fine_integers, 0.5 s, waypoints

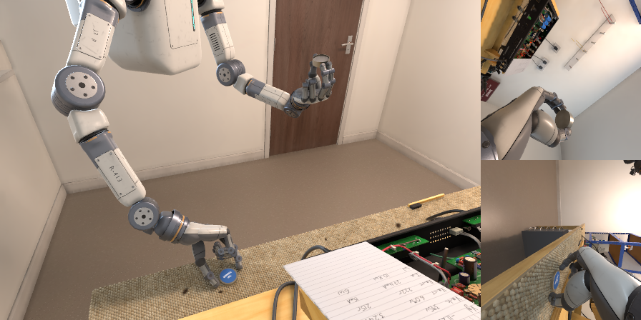R 421 -358 12, 65 -26 -71, 37 93 0, 33, tips 14 13 124, 15 78 125, 7 44 65, -10 42 58, -22 41 52. L 487 30 387, 4 -31 95, -68 69 25, 32, tips 15 -23 124, 24 -70 125, 6 -70 125, -10 -43 56, -22 -42 50. Camera 632 -696 533, -39 76 -51, 89 45 -1
42117,-35754,1244,4493,23293,-1822,3324,1437,1269,12433,1509,7759,12518,656,4428,6523,-998,4183,5784,-2174,4074,5218,48741,2958,38669,3106,-837,7497,3227,1498,-2281,12447,2361,-6969,12506,636,-7047,12548,-1013,-4285,5581,-2229,-4176,5032

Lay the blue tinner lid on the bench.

42111,-35657,4315,4486,23308,-1836,3217,1524,1757,12429,1530,7935,12514,656,4346,7375,-995,4054,6490,-2077,3937,5951,48742,2967,38684,3107,-836,7496,1700,1597,-4026,12046,2258,-6248,12397,605,-5975,12218,-1023,-4300,5572,-2201,-4177,5020
